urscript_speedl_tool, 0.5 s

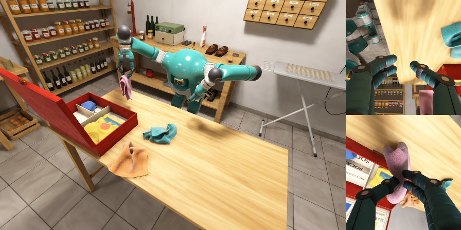R -258 451 925, -2 99 -17, 100 3 8, 3, tips 0 -15 145, 12 5 147, -12 6 147. L 140 556 840, -40 87 28, -58 0 -82, 24, tips 0 21 146, 12 -20 146, -12 -20 146. Base. Camera 714, 3 63 78, 100 -5 0

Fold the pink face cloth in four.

speedl(in_tool([0.000, 0.078, -0.009, -0.13, 0.02, -0.48]), a=5) # right
rq_move(255) # right
set_thumb([0.000, 0.000, 0.000]) # right
set_index([0.000, 0.000, 0.000]) # right
set_middle([0.000, 0.000, 0.000]) # right
speedl(in_tool([-0.034, 0.017, 0.019, -0.04, -0.50, -0.08]), a=5) # left
rq_move(206) # left
set_thumb([0.000, 0.000, 0.000]) # left
set_index([0.000, 0.000, 0.000]) # left
set_middle([0.000, 0.000, 0.000]) # left
set_base([0.000, 0.000, 0.000])
